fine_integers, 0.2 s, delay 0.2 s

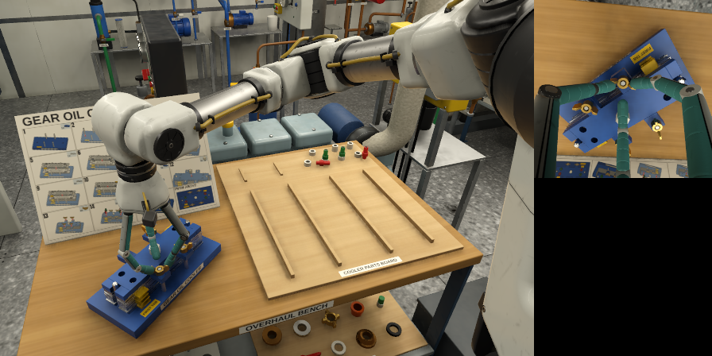R 505 -265 946, 0 -1 -100, 100 0 0, 24, tips 0 -18 199, 18 8 200, -16 9 200. Base. Camera 244 213 1483, 9 -82 -56, -99 -12 1
50523,-26538,94641,22135,22210,-26,2435,0,-1845,19942,1793,752,19964,-1553,879,19965,0,0,0

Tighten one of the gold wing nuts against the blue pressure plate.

50726,-26319,95109,18278,25498,-1,3922,0,-2838,20137,-3004,1221,18075,-1505,853,19988,-3,5,1
